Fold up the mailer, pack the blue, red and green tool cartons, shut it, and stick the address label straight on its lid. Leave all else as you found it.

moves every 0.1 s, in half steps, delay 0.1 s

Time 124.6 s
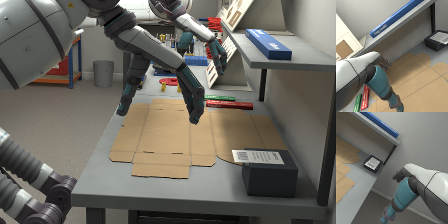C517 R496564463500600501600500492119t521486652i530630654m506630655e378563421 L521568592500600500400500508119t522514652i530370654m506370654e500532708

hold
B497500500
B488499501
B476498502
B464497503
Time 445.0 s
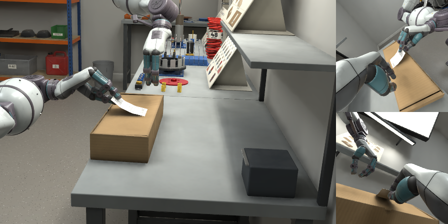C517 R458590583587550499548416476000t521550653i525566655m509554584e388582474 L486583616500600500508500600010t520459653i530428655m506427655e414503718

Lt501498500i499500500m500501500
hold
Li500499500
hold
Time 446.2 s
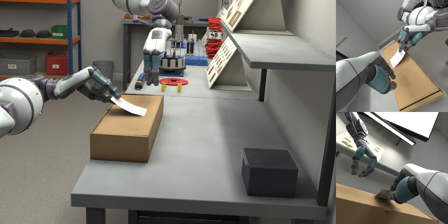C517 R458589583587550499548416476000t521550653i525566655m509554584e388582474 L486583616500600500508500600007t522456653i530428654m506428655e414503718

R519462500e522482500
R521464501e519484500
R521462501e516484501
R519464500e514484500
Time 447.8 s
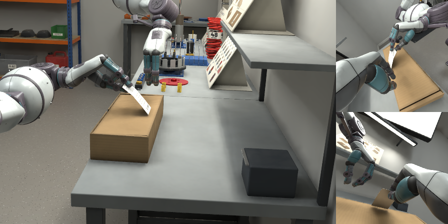C517 R466581583587550498548416476000t521550653i525566655m509554584e394578475 L486583616500600500508500600007t522456653i530428654m506428655e414503718

R487518501
R483520501
R480524502
R483526501
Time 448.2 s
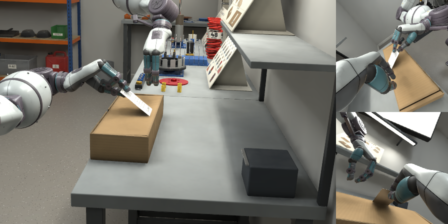C517 R464584583587550499548416476000t521550653i525566655m509554584e392579475 L486583616500600500508500600007t522456653i530428654m506428655e414503718

R485530502e492508502
R487530501e494506501
R492526502
R494526501
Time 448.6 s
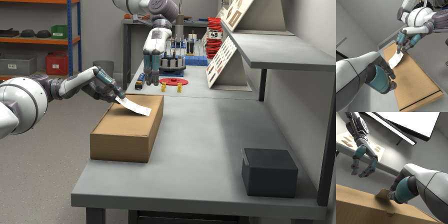C517 R461590584587550499548416476000t522550653i525566655m509554584e390581475 L486583616500600500508500600007t522456653i530428654m506428655e414503718

R497520501
R498512499
hold
hold
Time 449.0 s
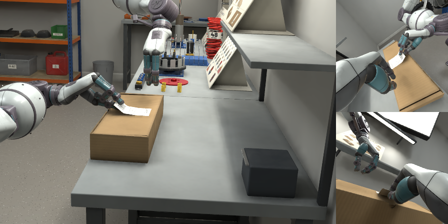C517 R460594584587550499548416476000t522550653i525566655m509554584e388583475 L486583616500600500508500600007t522456653i530428654m506428655e414503718

hold
hold
L496510455
L490520408e538502451
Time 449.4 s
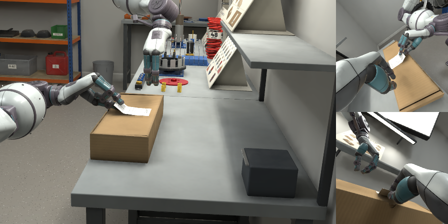C517 R460594584587550499548416476000t522550653i525566655m509554584e388583475 L486583616500600500507500600007t522456653i530428654m506428655e415503716

L485524382e548500436
L487522383e545496434
L485524389e543504433
L487526402e538506437
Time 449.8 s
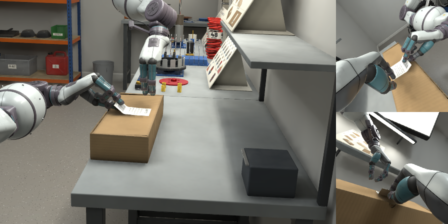C517 R460594584587550498548416476000t522550653i525566655m509554584e388583475 L483587595499600501508499600007t522456653i530428654m506428655e423503706

L489536436e524516458
L492536471e510514480
L494526494
hold
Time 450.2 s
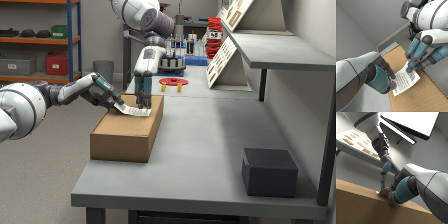C517 R460594583587550499548416476000t522550653i525566655m509554584e388583475 L481594581499600501508499600007t522456653i530428654m506428655e428505696

hold
hold
L502502501
L502506501
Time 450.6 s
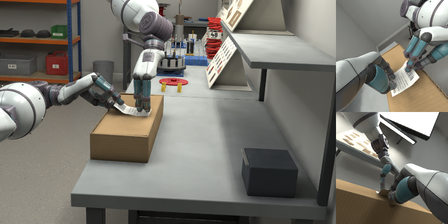C517 R460594584587550498548416476000t521550653i525566655m509554584e388583475 L481595581500600500507500600007t522456653i530428654m506428655e428506696

L499510502
L500510500
L500512500
L500500500m500499500
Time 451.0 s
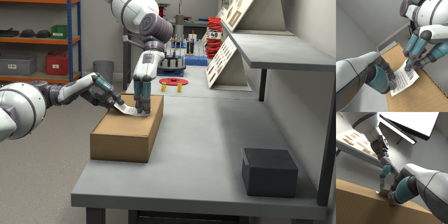C517 R460594584587550499548416476000t521550653i525566655m509554584e388583475 L481596581500600500508500600007t522456653i530428654m506429655e428507696

Lt499500500
hold
hold
hold
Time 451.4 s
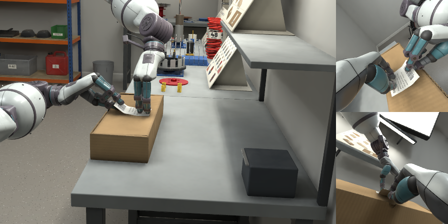C517 R460594584587550499548416476000t521550653i525566655m509554584e388583475 L481596581500600500508500600007t521456653i530428654m506428655e428507696

hold
L500502500
L500508500
L500514500
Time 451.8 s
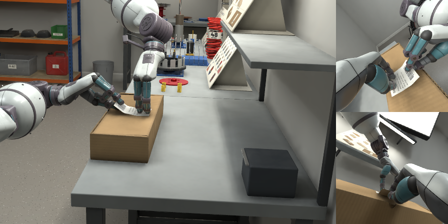C517 R460594584587550499548416476000t521550653i525566655m509554584e388583475 L481596581500600500507500600007t521456653i530428654m506428655e428507696

L500518500
L500520500
Lt501500500
L501522503
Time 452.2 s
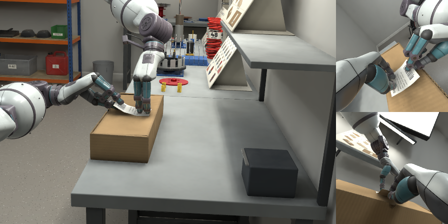C517 R460594584587550498548416476000t521549653i525566655m509554584e388583475 L481596581500600501507499600007t521456653i530428654m506428654e428507696

hold
hold
R504498498t501504499i500496499m500500499
R507496497t500502500i500498500
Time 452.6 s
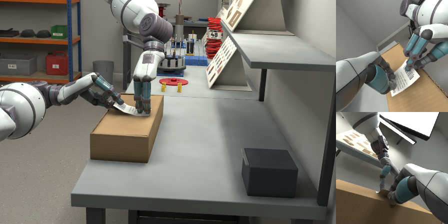C517 R460594584587550498548416476000t521549653i525566655m509554584e388583475 L481596581500600501507499600007t521456653i530428654m506428654e429507696

R507496497t500499500i500501500m500500501 Lm501500500
R507496497m500500501 Lt500501501i501500501
R508496498i500501500
R508496498t500499500i500502500
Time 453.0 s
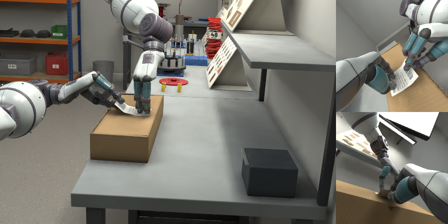C517 R460593583587550499548416476000t522548653i525567655m509554584e389583475 L481596581500600501507499600007t522455653i530428654m506428654e428507696

Rt499497500i499503500 L499524502m499500500
Rt499492500i499507500m500500502
Rt499489500i499509500m500500505 Li500499500
Rt499489499m500500506 Lt499502500
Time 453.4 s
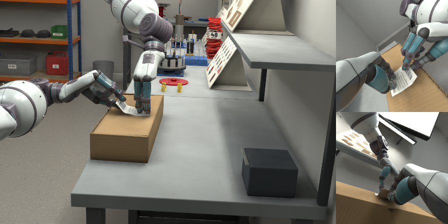C517 R461592583587550499548416476000t522545653i524570655m509554585e389582475 L481596581500600501507499600006t522455653i530429655m506428654e429507696

R503502499t500492499m500500503
Rm500500503 Li499499500
Rm500500503
Rt501500501
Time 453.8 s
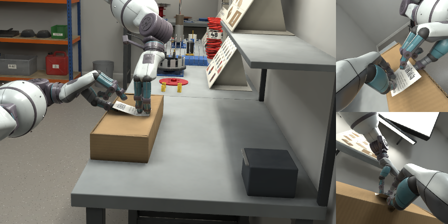C517 R461592583587550498548416476011t520534652i524577655m509554590e389582475 L481596581500600501507499600007t522456653i530429655m506428654e429507696

Rt502502501
R497502501t502503501
R494504501t502503500
R492502502t502503500
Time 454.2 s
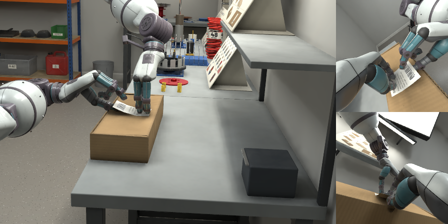C517 R461592583587550498548416476010t521535653i524577655m509554593e389582475 L481596581500600501507499600007t521456653i529429654m506428654e429507696

R492500502
R489500502t501502500 Li501498501
R486500503t501502500 Lt499502501m501500501
R483500504t500502499
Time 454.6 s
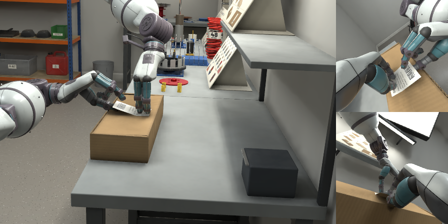C517 R460593583587550498548416476008t522537654i524577655m509554593e388583475 L481596581500600501507499600007t522456653i530429654m506428654e429507696

R504500500
Rt499502499 Li500498500
R506498499
Lm499499501
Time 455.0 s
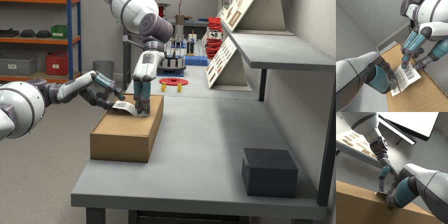C517 R460593583587550498548416476006t523539653i524577655m509554593e388583475 L481596581500600501507499600007t522456653i530428655m507429655e428507696

Rt499500500 Lt497502500
Rt498500500 Li499499500m499499500
R504500500501500503500
R504500500501500513500t498499500 Lt497502501m500498501
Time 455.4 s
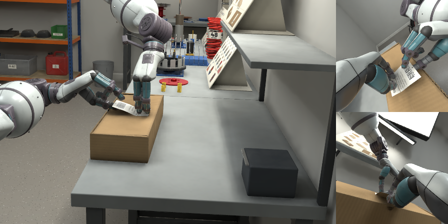C517 R459592583587550499548416476006t522539653i524577655m509554593e387583475 L481596581500600501507499600007t522456653i530427654m506429654e428507696

R506500499502500520500 Lm500498501
R506500499501500524500e508490498 Lt497503501
R506500499501500524500 Li500500501
R506498499503500525500
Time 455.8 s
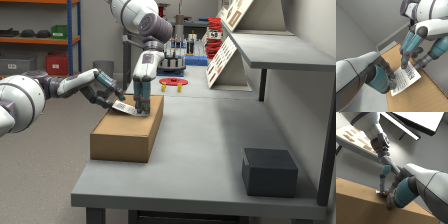C517 R460593583580560499558422476007t521538653i524577655m509554593e388583475 L481596581500600501507499600007t522455653i529427654m506428654e428507696

R503500499503500525500
R502498501501500524500e511492502 Li501500500
R503500499502500523500t500501500
R503502499502500523500
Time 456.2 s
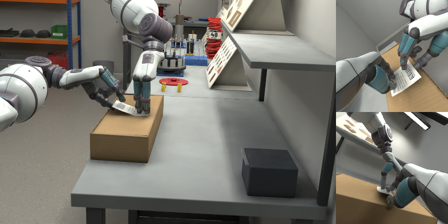C517 R459592583569573500570434475007t521538653i524577655m509554593e390581475 L481596581500600501507499600007t522456653i530428655m506428655e428507696

R501502498503500521500t501500500
R502500501502500520500
R502500501501500517500e513494506 Lt496503500
R496500502501500513500
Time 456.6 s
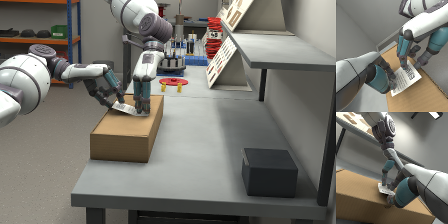C517 R459593583557582501579445474007t521539653i524577655m509554593e391580475 L481596581500600501507499600007t522456653i530428655m506428655e429507696

R493502500500500507500
R492502502500500507500 Li499499500
R494502501
Lm501499501
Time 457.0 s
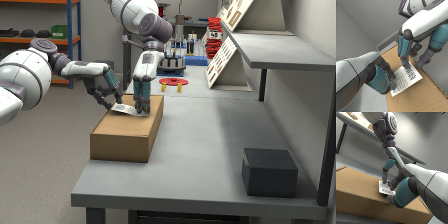C517 R457593583551586501583451474007t521539653i524577655m509554593e392580476 L480596581500600500507500600007t522456653i530428655m506428654e428508696

R501502498
Lt496503501
hold
hold
Lt495503501i501499500m499498501
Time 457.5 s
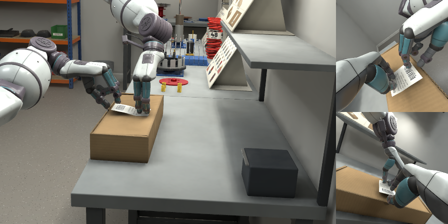C517 R456592583551586501583451474007t521539653i524577655m509554593e392580476 L481596581500600501507499600007t522456653i529428654m506428654e428507696

R507504500
hold
R506504502
R504504500 Lt496504500i500501500
hold
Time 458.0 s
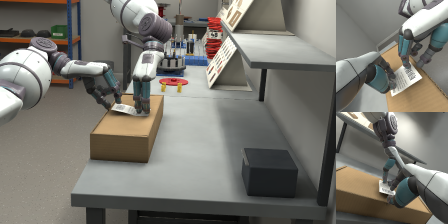C517 R456593583551586501583451474007t521539653i524577655m509554593e392580476 L480596581500600501507499600007t521455653i530427654m506428655e429507696

hold
R497498493t500499500i500501499
R486492484t500500501i500500499 Lm500498501
R482494472498498499500t500497500i499504500e486486470 Li499500500
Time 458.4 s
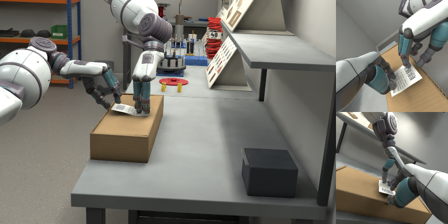C517 R455592583551586501583451474007t521538653i524577655m509554593e392580476 L480596581500600501507499600007t521456653i530428654m506428654e428507696

R483500463494496494500t500499500i500502501e481480455
R489508455491494492500t500496500i499504501e473476445
R491514451489492491500t500498500i500502500e464478441
R492514450489492488500t500497500i499503500e460474439
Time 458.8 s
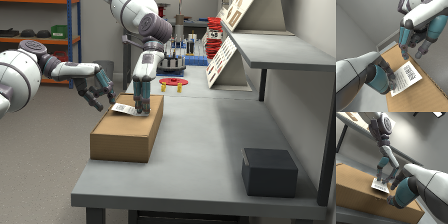C517 R452592575554584499582447479012t521536653i523581655m509554593e388577467 L480596581500600501507499600007t521456653i529428654m506428654e428507696

R490514449489492488500e459474441 Lt496504501
R492514450490492489500t500498500e459472441
R492516450490492489500t500499500e457472444 Li501499501
R494518454490492489500t500498500i500502500e458472450
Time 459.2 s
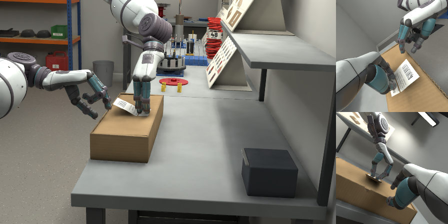C517 R449594563563578496577437489015t521533653i523583655m509554593e377570452 L480596581500600501507499600007t521456653i529428654m506428654e428507696

R499522461491494492500t500494500i499505499
R506532473494496494500t500491500i499508499
R514540485t500492500i499508500
R515536495
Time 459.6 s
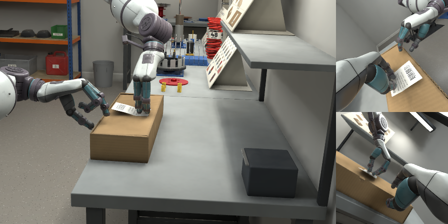C517 R450600556567574494574433495027t521525653i522591655m509554593e371568447 L481596581500600500507500600007t521456653i530429655m506428654e428507696

R510520499 Li500498500
R504506500
hold
hold
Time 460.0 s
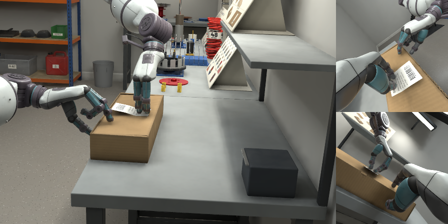C517 R451602556567574495574433494030t521523653i522593655m509554593e371568447 L481596581500600501507499600007t521456653i530428655m506428654e428507696

hold
R503504499
R503508499
R503512499
R504514500e504498500
R504514500
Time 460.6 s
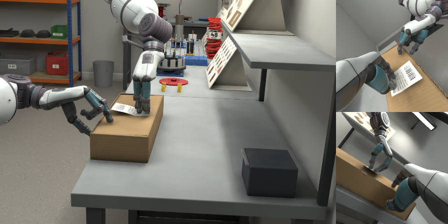C517 R451603556567574495574433494030t521523653i522593655m509554593e370569447 L481596581500600501507499600008t521456653i530428655m506428654e428507696

R503516499
R503502499
hold
Ri501497499
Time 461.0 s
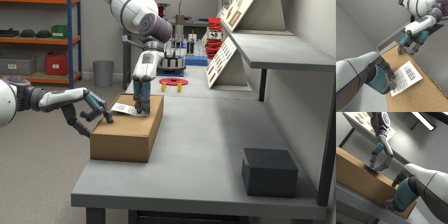C517 R450604556567574495574433494031t521523653i521595655m509554593e371569447 L480596581500600501507499600008t521456653i530428655m506428654e428507696

Li499499500m500499501
hold
Rt501500500
Ri500498500
R504506500 Li500500501
R504510500 Li501500501
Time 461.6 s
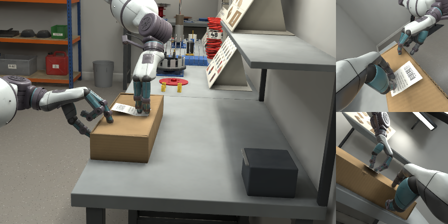C517 R451604556567574495574433494030t521523653i522594654m509554593e371569447 L481596581500600501507499600008t521456653i529428654m506428654e428507696

R503512499
R503512499i500498501 Lt495503501
R503512499
Ri500496500
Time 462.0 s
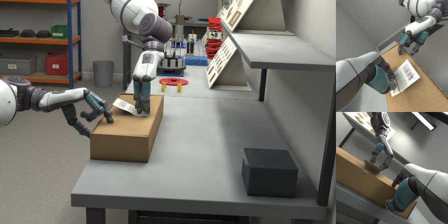C517 R450604557567574495573432494031t521523653i521596655m509554593e371569447 L480596581500600500507500600007t521456654i530428655m506428655e428507696

R506512499i500495500 Li500499500
Ri500494500
hold
Ri501493499 Lt496504501
